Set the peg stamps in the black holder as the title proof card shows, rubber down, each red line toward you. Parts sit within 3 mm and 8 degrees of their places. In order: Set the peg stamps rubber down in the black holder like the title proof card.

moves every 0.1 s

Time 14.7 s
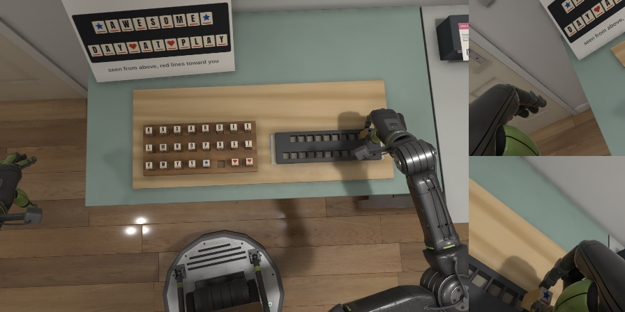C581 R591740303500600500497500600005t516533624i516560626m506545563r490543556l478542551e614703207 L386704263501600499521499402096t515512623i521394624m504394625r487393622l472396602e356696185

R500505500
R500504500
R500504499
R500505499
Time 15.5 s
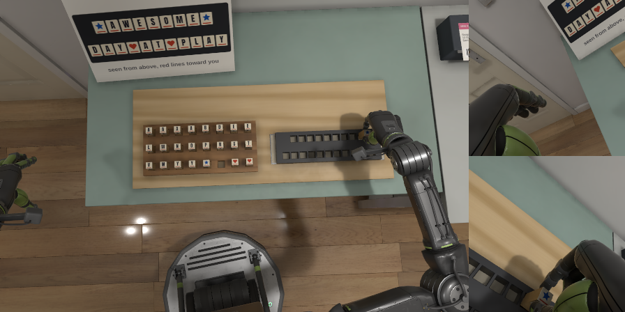C581 R591745303500600500497500600005t517532624i516560626m506545563r490543556l478542551e614703207 L386704263501600499521499402096t515512623i521394624m504394625r487393622l472396602e356696185

R500505499
R500505499
R500505499
R499504499
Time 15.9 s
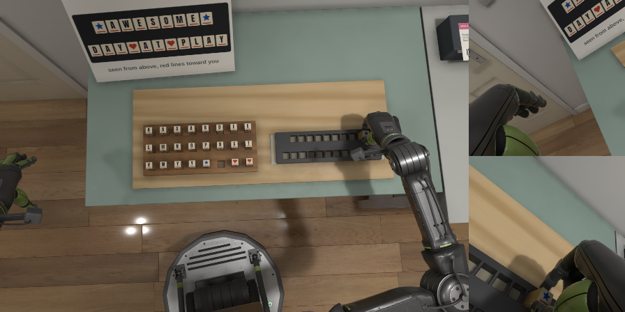C581 R591748303500600500496500600006t517532624i516560626m506545563r490543556l478542551e614703207 L386704263501600499521499402096t515512623i521394624m504394625r487393622l472396602e356696185

hold
hold
Rt500514496i502486495
R500500499t500507498i501493498
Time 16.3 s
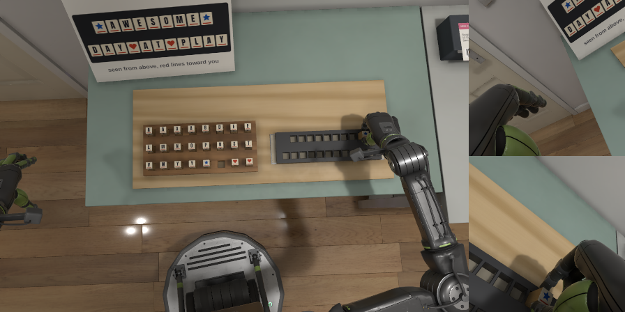C581 R591748303500600500497500600006t516532624i516560626m506545563r490543556l478542551e614703207 L386704263501600499521499402096t515512623i521394624m504394625r487393622l472396602e356696185

Rt500499500i500501500
R500500499t501497500i500502500
Rt500495500i499504500
R500498500t500490500i500510499m500499503r500499502l501499502
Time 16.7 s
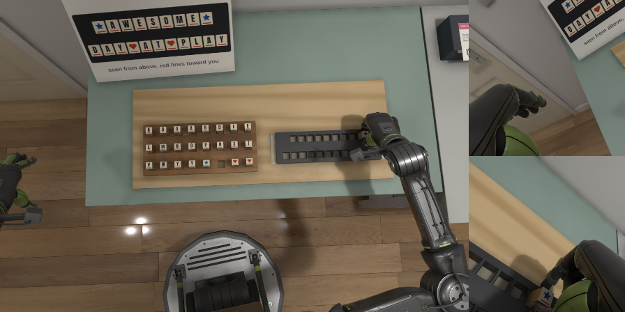C581 R591749303500600499497501600011t517528624i515563626m506545563r490543556l478542551e614703207 L386704263501600499521499402096t515512623i521394624m504394625r487393622l472396602e356696185

R499495500t499493500m500499504r500497504l500499503
R499490500t499496500i500506500m500499508r500498506l501498505
R496485499t499500500m500499507r500500504l500499503
R485482500m500500506r500500503l500500503
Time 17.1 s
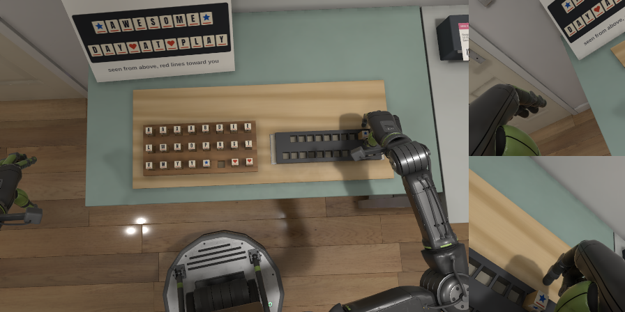C581 R590744303500600500497500600020t516523624i515571626m507543571r490541562l478540556e614703207 L386704263501600499521499402096t515512623i521394624m504394625r487393622l472396602e356696185

R471481501m500500503r500500502l500500502
R459487502m500500502r500500502
R452494503m500500502r500500502l501500501
R451498503r500500502l501500501e489504526
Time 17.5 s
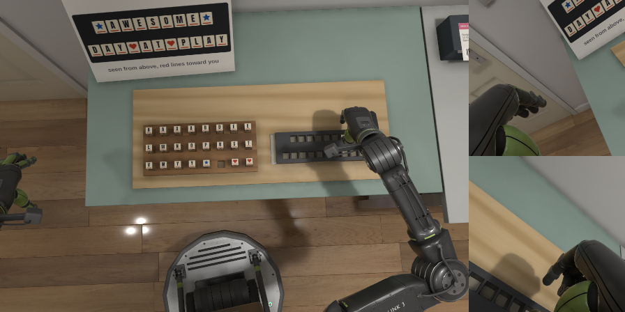C581 R571740305500600500497500600020t515523624i515571626m507543574r490541564l478540558e611705215 L386704263501600499521499402096t515512623i521394624m504394625r487393622l472396602e356696185

R450498502
R451498502r500500501l500499501
R450499502
R451499502
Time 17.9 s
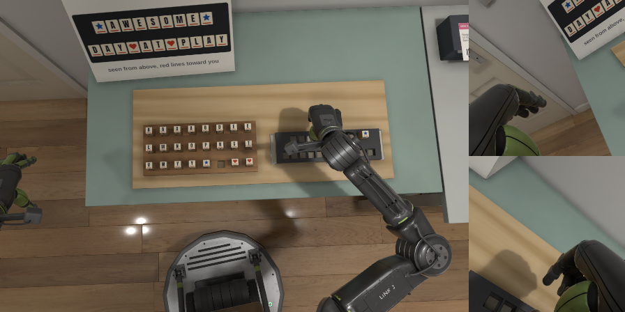C581 R549740306500600499497501600020t515523624i515571626m507543574r490540565l478539559e604708227 L386704263501600499521499402096t515512623i521394624m504394625r487393622l472396602e356696185

R450499502l501500501
R451499502
R451499502e471500530
R451499502e470500528
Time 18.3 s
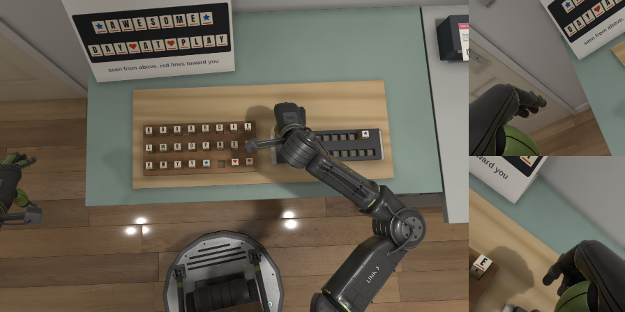C581 R527740308500600499497501600020t515523624i515571626m507543574r490541566l479539560e592710241 L386704263501600499521499402096t515512623i521394624m504394625r487393622l472396602e356696185

R452499502
R458502501
R466505501
R478508500
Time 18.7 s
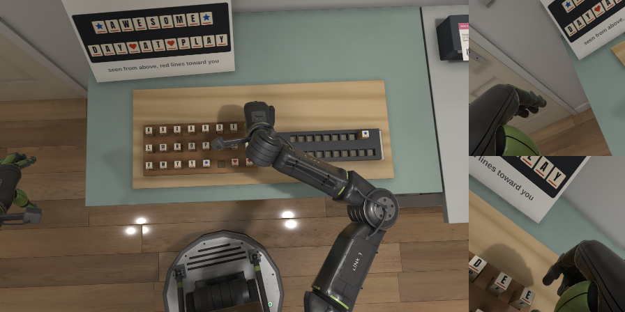C581 R510742309500600499497501600020t515523624i515571626m507543574r490541566l479539560e579711251 L386704263501600499521499402096t515512623i521394624m504394625r487393622l472396602e356696185

R490509499
R497505499
hold
hold
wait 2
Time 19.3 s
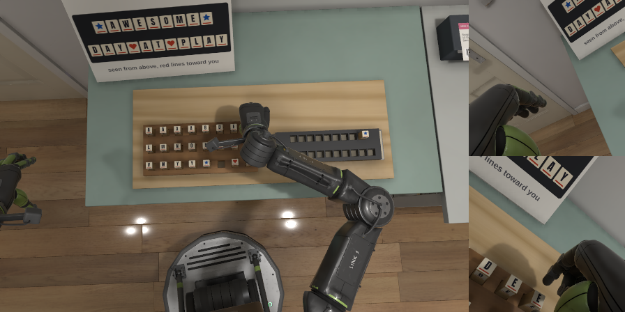C581 R508744309500600499497501600020t515523624i515571626m507543574r490541566l479539560e577712252 L386704263501600499521499402096t515512623i521394624m504394625r487393622l472396602e356696185

hold
R502499500
hold
hold
hold
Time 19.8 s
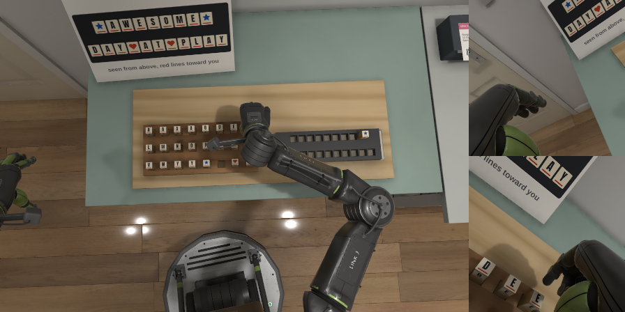C581 R509744309500600499497501600020t515523624i515571626m507543574r490541566l479539560e577712251 L386704263501600499521499402096t515512623i521394624m504394625r487393622l472396602e356696185

R501506500501500500500t500505500i500494500
R502512500
R502513500i500494500
R501511499t499504500i500494500
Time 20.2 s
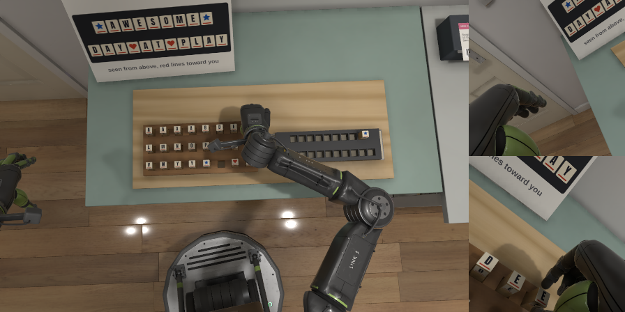C581 R509749309500600500497500600012t516528624i515565626m507543574r490541566l479539560e578714251 L386704263501600499521499402096t515512623i521394624m504394625r487393622l472396602e356696185

R500506499t499504500i500494500
Rt500504500i501493500
Rt500504500i501493500
R501498499t501502500i501496499
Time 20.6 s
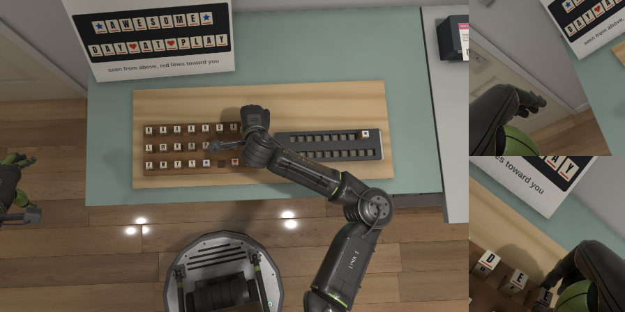C581 R509750309500600500497500600007t515530625i516560627m507543574r490541566l479539560e578715251 L386704263501600499521499402096t515512623i521394624m504394625r487393622l472396602e356696185

R501492499t501508498i501491497m500500498r500500499l500500498
R501483499t501514495i502487494m500500497r500500497
R502469499t501516495i502486495m500500497l501500497
R506460499t501517495i502485495m500500497r500500497e501480502
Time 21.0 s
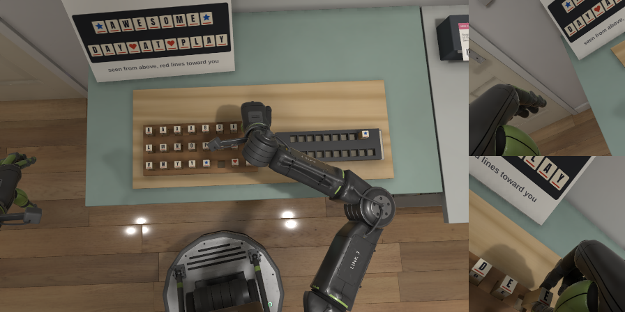C581 R510740309500600500497500600005t515531624i516559626m507543572r490540563l479540557e577712251 L386704263501600499521499402096t515512623i521394624m504394625r487393622l472396602e356696185

R521463498t502516495m500500497r500500497l501500498
R537472497i503484495m500500497l500500498
R549484496i503484494m500500497r500500497l500500498
R553495496
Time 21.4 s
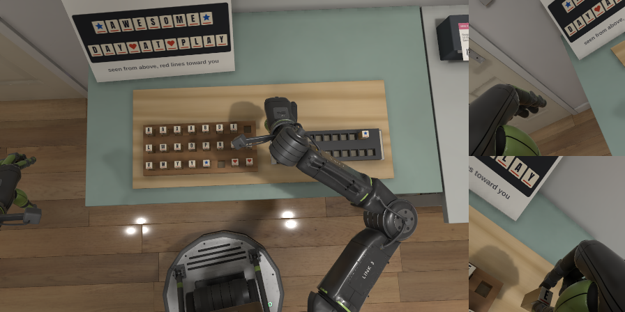C581 R526730308500600500497500600005t515532624i516559626m507544568r490540560l479540555e587707246 L386704263501600499521499402096t515512623i521394624m504394625r487393622l472396602e356696185

R554499495m500500497r500501497l500501498
R553499495
R553499495t502515496m500500497r500501498l500501498
R553499496
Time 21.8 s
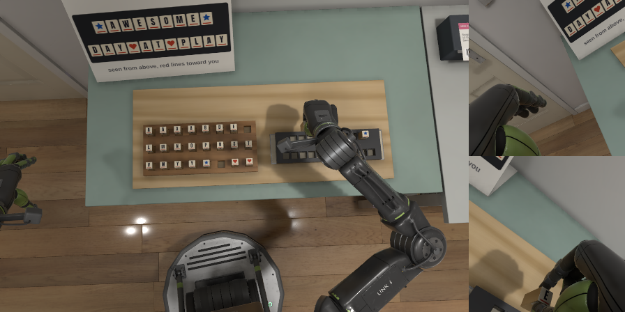C581 R550731306500600500496500600005t515532624i516559626m507544565r490541558l478541552e601706232 L386704263501600499521499402096t515512623i521394624m504394625r487393622l472396602e356696185

R553500496499500500500
R553500495m500501498r500501499l500501499
R552503495
R550507495
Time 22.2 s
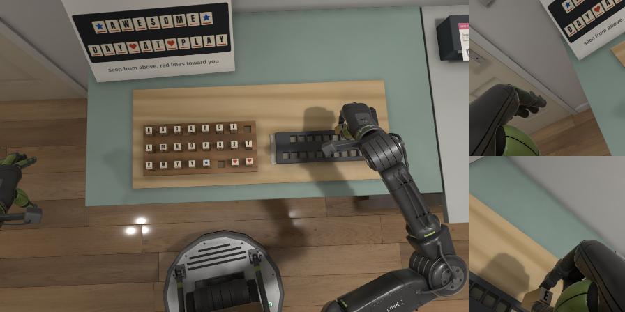C581 R573732304500600499496501600006t515531624i516559626m507545563r490542557l478542551e609705218 L386704263501600499521499402096t515512623i521394624m504394625r487393622l472396602e356696185

R541514496r499501499
R532521497
R518520498
R507515498
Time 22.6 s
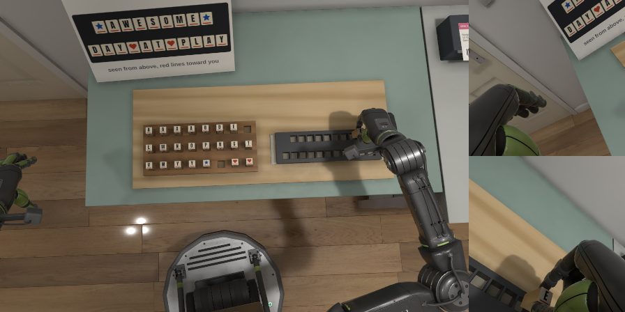C581 R585740303500600499496501600006t515531624i516559626m507545563r490543556l478542551e613703210 L386704263501600499521499402096t515512623i521394624m504394625r487393622l472396602e356696185

R501507499
R499501499
hold
R499499499
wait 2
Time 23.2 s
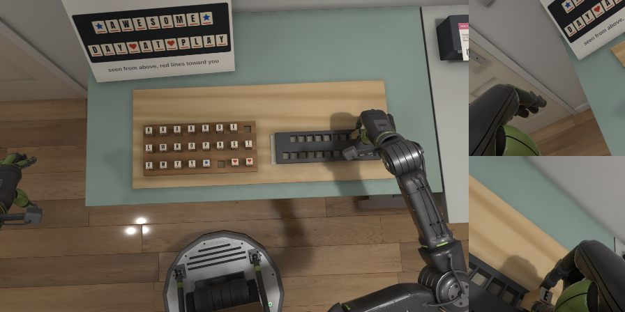C581 R585742303500600500496500600006t515531624i516559626m507545563r489543556l478542551e613703209 L386704263501600499521499402096t515512623i521394624m504394625r487393622l472396602e356696185

hold
R498499499
hold
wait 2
R500500499
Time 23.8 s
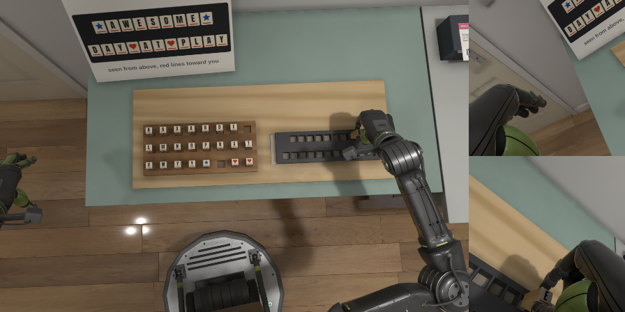C581 R585742303500600500496500600006t515531624i516559626m507545563r489543556l478542551e613703209 L386704263501600499521499402096t515512623i521394624m504394625r487393622l472396602e356696185

R500502500
R500504500t503515495
R500504499
R500504499
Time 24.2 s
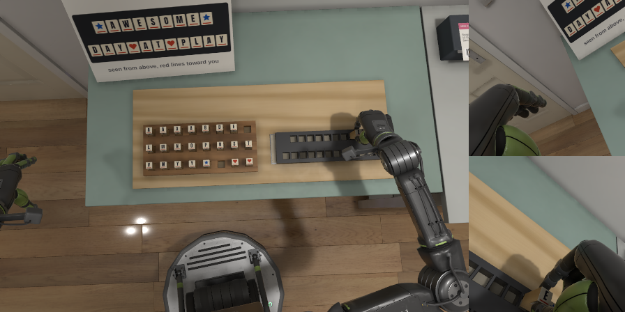C581 R585744303500600499496501600006t516531624i516559626m507545563r489543556l478542551e613704209 L386704263501600499521499402096t515512623i521394624m504394625r487393622l472396602e356696185

R500504499
R500505499
R500505499
R499504499
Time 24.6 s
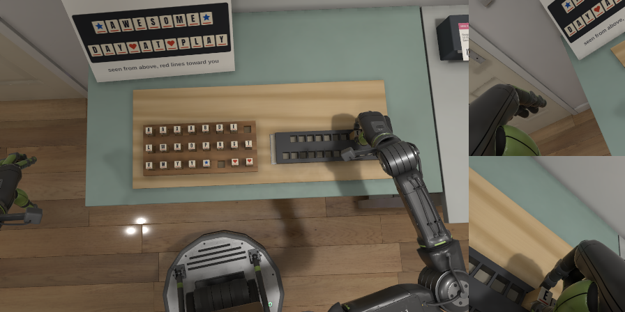C581 R585746303500600499496500600006t516531624i516559626m507545563r489543556l478542551e613704209 L386704263501600499521499402096t515512623i521394624m504394625r487393622l472396602e356696185

R499504499
R500504499
R500504499
hold
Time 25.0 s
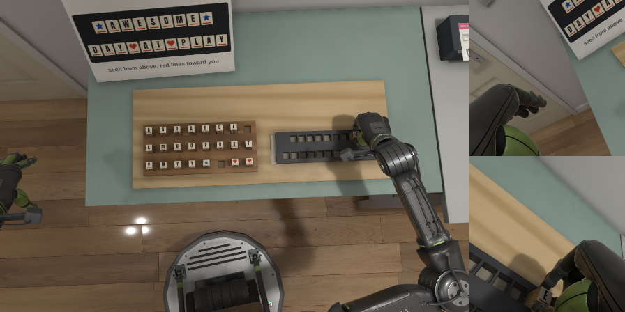C581 R585748303500600500496500600006t516531624i516559626m507545563r489543556l478542551e613704208 L386704263501600499521499402096t515512623i521394624m504394625r487393622l472396602e356696185

hold
Rt502513497i502487496
R499500499t501505499i501495499
Rt500499500i500501500
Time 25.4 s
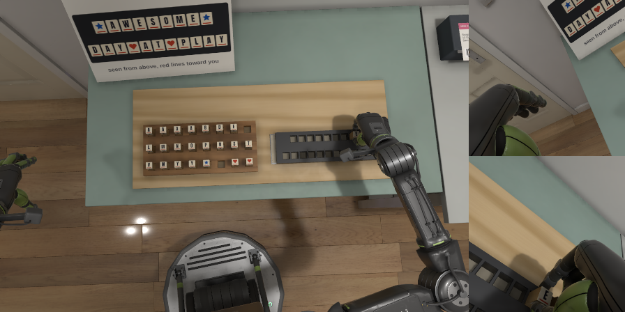C581 R585749303500600500497500600006t516531625i516560626m507545563r489543556l478542551e613704208 L386704263501600499521499402096t515512623i521394624m504394625r487393622l472396602e356696185

Rt500497500i499502500
R500499500t500495500i499504500
R500496500t500490500i499512499m500499504r500500503l501498502
R499489499t500493500i500510499r500499504l500499502
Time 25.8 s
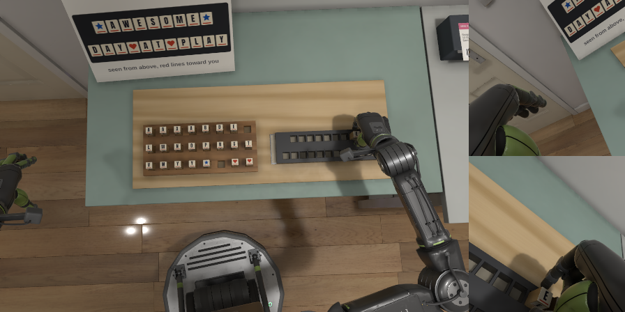C581 R585748303500600499496501600017t516524625i515568626m507544565r490542558l478541552e613704209 L386704263501600499521499402096t515512623i521394624m504394625r487393622l472396602e356696185

R495483499t500497500i500506499m500499508r501497505l501498505
R481481498m499499507r500498506l500500504
R466482497m499500506r500500504l500499503
R456489497t499501500m500500504r500501503l500500502e494503518
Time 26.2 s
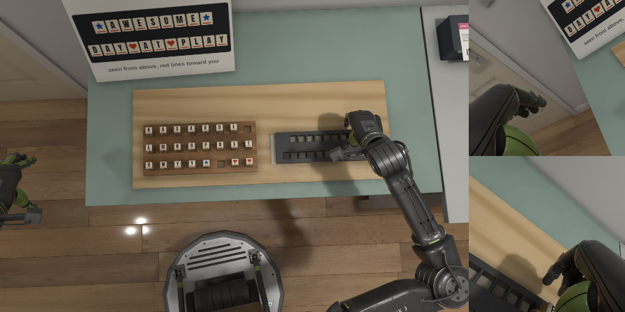C581 R575741302500600500497500600020t516523625i515571625m506543572r490541564l478540557e612704211 L386704263501600499521499402096t515512623i521394624m504394625r487393622l472396602e356696185

R449495496r500500502e491503522
R447498496l501500502
R447499496
R448499495r500500501
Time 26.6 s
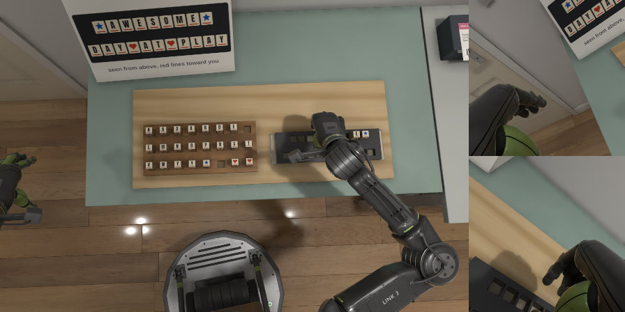C581 R551741301500600499497501600019t515523625i515571625m507543574r490540565l479540559e607707223 L386704263501600499521499402096t515512623i521394624m504394625r487393622l472396602e356696185

R448499495
R448498495
R448499496
R448499495e468503533
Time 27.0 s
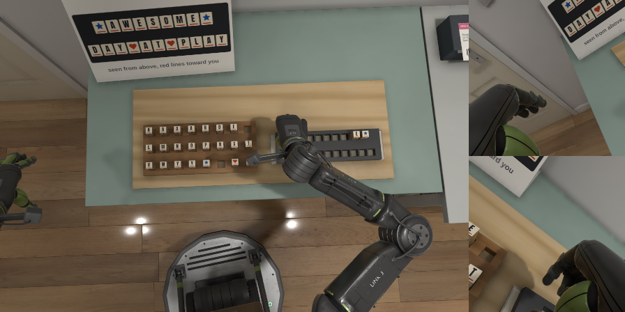C581 R528741299500600499497501600019t515523625i515571625m507543574r490540566l479540559e596710237 L386704263501600499521499402096t515512623i521394624m504394625r487393622l472396602e356696185

R448499495501500500500e466501531
R449498495
R448498495
R449499496
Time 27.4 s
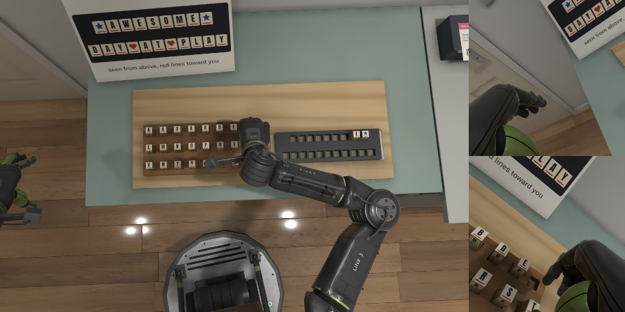C581 R505740298500600500497500600019t515523625i515571625m507543574r490540566l479540559e579711250 L386704263501600499521499402096t515512623i521394624m504394625r487393622l472396602e356696185

R449499496
R449499495e453497520
R449499495e452495517
R449499495
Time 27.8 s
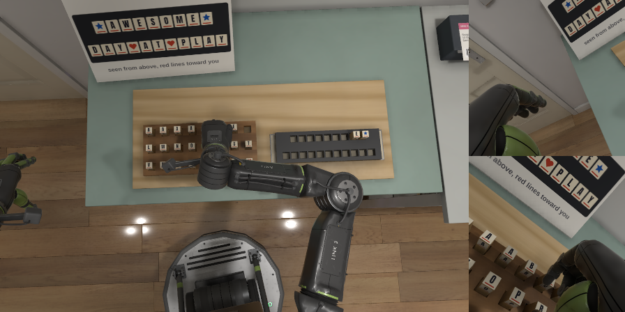C581 R482741296500600499497501600019t515523625i515571625m507543574r490540566l479540559e559710259 L386705263501600499521499402096t515512623i521394624m504394625r487393622l472396602e356696185

R449499496
R449499496
R450500495
R455501496
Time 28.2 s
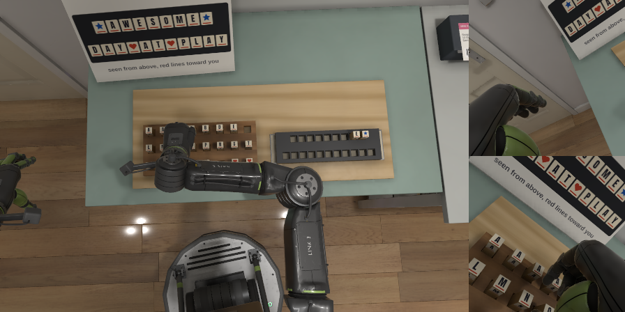C581 R459741295500600499497501600019t515523625i515571625m507543574r490540566l479540559e537710262 L386704263501600499521499402096t515512623i521394624m504394625r487393622l472396602e356696185

R462504497e464497497
R476507497
R489508498
R497506499 L502499499
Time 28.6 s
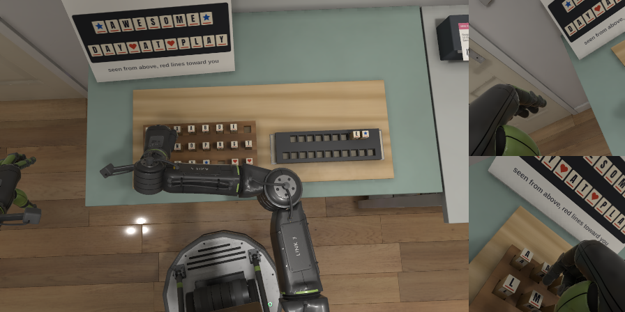C581 R449744294500600499497501600019t515523625i515571625m507543574r490540566l479540559e525710261 L386705263501600499521499402096t515512623i521394624m504394625r487393622l472396602e356696185

hold
hold
R501499499
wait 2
R502499499
R503499499
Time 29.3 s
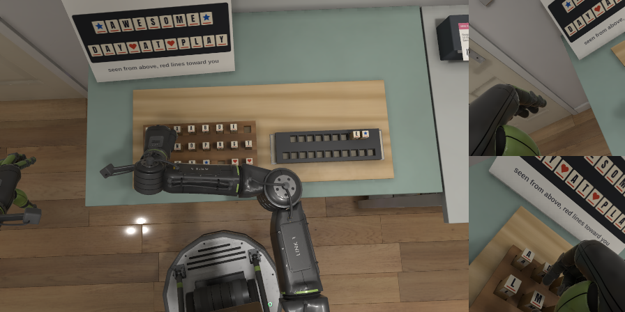C581 R449745294500600499497501600019t515523625i515571625m507543574r490540566l479540559e525710261 L386704263501600499521499402096t515512623i521394624m504394625r487393622l472396602e356696185

hold
hold
hold
R501505500t500506500i499496500
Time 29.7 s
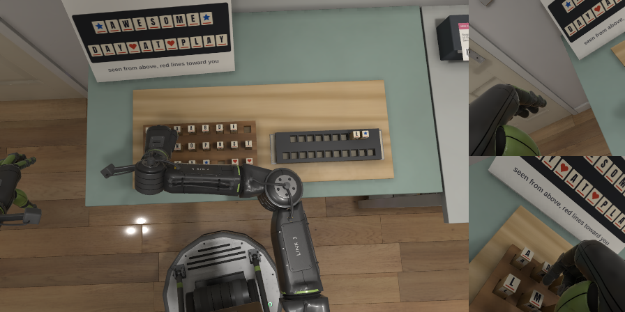C581 R449745294500600499497501600019t515523625i515571625m507543574r490540566l479540559e526710261 L386704263501600499521499402096t515512623i521394624m504394625r487393622l472396602e356696185

R501511501
R502512500i500496500
R502510499t500505500i500495500
R501505499t500504500
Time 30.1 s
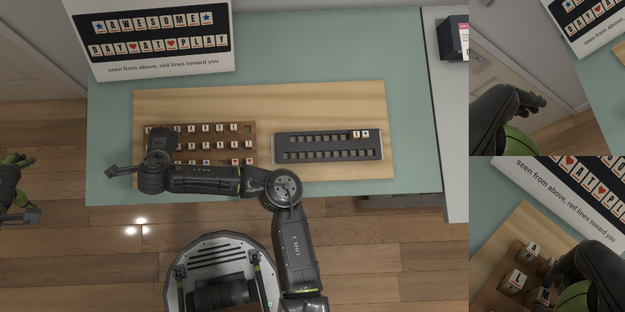C581 R450750294500600499497501600009t515530625i515566625m507543574r490540566l479540559e526713260 L386705263501600499521499402096t515512623i521394624m504394625r487393622l472396602e356696185

Rt500504500i500496500
Rt500505500i500495500
Rt500505500i501495500
R501492499t500503499i500497499
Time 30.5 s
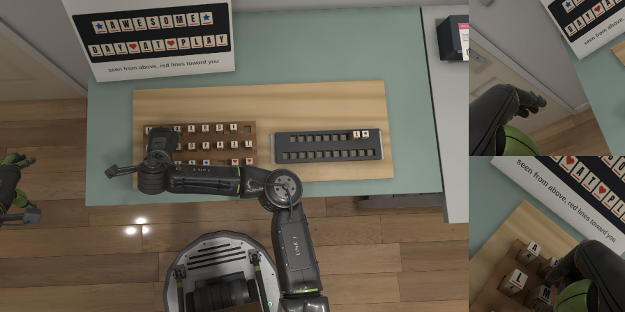C581 R450750294500600499497501600005t515533625i515563626m507543574r490540566l479540559e526713260 L386704263501600499521499402096t515512623i521394624m504394625r487393622l472396602e356696185

R501483499t501508497i501492497m500501498r500500498l500500499
R502471500t502513495i502487495m500500497r500500497l500500497
R507462500t501514495m500500497e502479502
R520463501t501515495i502487496m500500497r500500497e513476504
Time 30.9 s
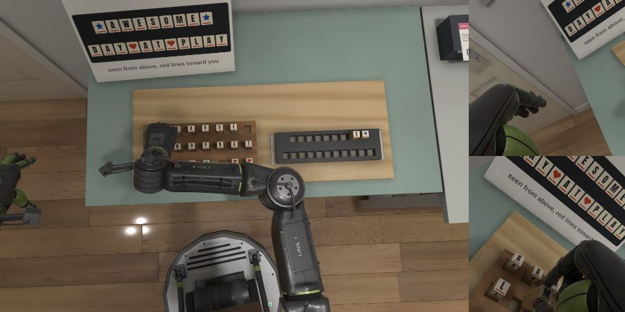C581 R451736295500600500496500600004t515534624i515562625m507543571r490540563l478540556e526707261 L386704263501600499521499402096t515512623i521394624m504394625r487393622l472396602e356695184

R535470502m500500497r500500497l501501498e530477505
R546484502m500500497l501501498e542487502
R550492503500500500500t502514496m500500497r500500497l501501498e545496500
R552500503m500500497l500500498e546504497
